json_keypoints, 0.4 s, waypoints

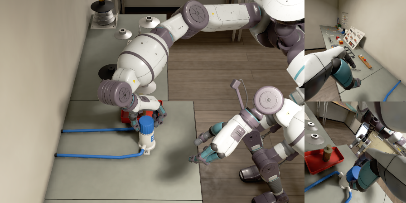R 754 178 122, 1 0 -100, -96 -27 -1, 48, tips 22 23 153, 30 92 154, 6 91 154. L 644 426 248, 61 -33 -72, -49 -87 0, 27, tips 21 -26 153, 22 -91 155, 9 -54 93. Camera 898 1057 1114, -13 -70 -70, -98 20 -1
{"right": {"points": [753.2, 178.5, 242.2, 786.8, 187.5, 122.5, 721.6, 169.0, 122.0], "thumb": [21.9, 23.1, 153.1], "index": [30.4, 91.9, 154.4], "middle": [5.9, 90.7, 154.3]}, "left": {"points": [571.7, 466.0, 334.2, 633.1, 405.6, 247.5, 655.7, 446.3, 247.6], "thumb": [21.1, -25.5, 153.1], "index": [21.7, -91.0, 155.0], "middle": [8.9, -54.0, 92.7]}}

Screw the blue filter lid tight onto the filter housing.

{"right": {"points": [753.6, 178.4, 239.7, 776.7, 165.4, 119.6, 731.1, 193.4, 119.7], "thumb": [23.7, 54.2, 145.2], "index": [29.3, 72.7, 150.2], "middle": [7.2, 81.4, 152.2]}, "left": {"points": [571.2, 466.7, 334.6, 632.7, 406.2, 248.1, 655.2, 446.5, 248.2], "thumb": [21.3, -25.5, 153.1], "index": [21.4, -91.0, 154.9], "middle": [8.9, -54.0, 92.8]}}
